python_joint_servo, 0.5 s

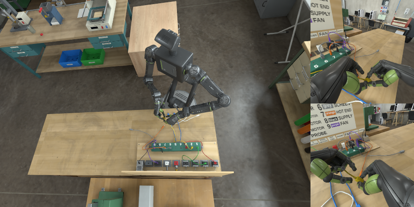R joints 24 3 -53 108 5 -70 80, 418 151 77, 0 68 -73, 100 -6 -6, 0, tips 16 37 124, 16 58 125, 6 45 63, -10 43 56, -22 42 51. L joints 69 77 -96 124 47 -19 85, 422 182 107, 0 -68 -73, -100 -2 1, 12, tips 15 -28 124, 15 -66 125, 7 -43 74, -10 -40 66, -21 -39 60. Torso joints 468. Base. Camera 772 593 1492, -27 -37 -89, -60 78 -15
right.servo_j([0.416, 0.049, -0.928, 1.889, 0.095, -1.221, 1.405])
right.gripper.move(0.000)
right.move_thumb(0.016, 0.037, 0.124)
right.move_index(0.016, 0.058, 0.125)
right.move_middle(0.006, 0.045, 0.063)
right.move_ring(-0.010, 0.043, 0.056)
right.move_little(-0.022, 0.042, 0.051)
left.servo_j([1.212, 1.340, -1.678, 2.165, 0.827, -0.339, 1.489])
left.gripper.move(0.012)
left.move_thumb(0.015, -0.028, 0.124)
left.move_index(0.015, -0.066, 0.125)
left.move_middle(0.007, -0.043, 0.074)
left.move_ring(-0.010, -0.040, 0.066)
left.move_little(-0.021, -0.039, 0.060)
torso.move(0.468)
base.move(0.000, 0.000, 0.000)

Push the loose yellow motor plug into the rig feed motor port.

right.servo_j([0.418, 0.048, -0.927, 1.889, 0.098, -1.225, 1.403])
right.move_thumb(0.019, 0.059, 0.115)
right.move_index(0.020, 0.036, 0.116)
right.move_little(-0.021, 0.042, 0.051)
left.servo_j([1.253, 1.320, -1.731, 2.147, 0.853, -0.345, 1.498])
left.move_index(0.015, -0.067, 0.125)
left.move_ring(-0.010, -0.040, 0.067)
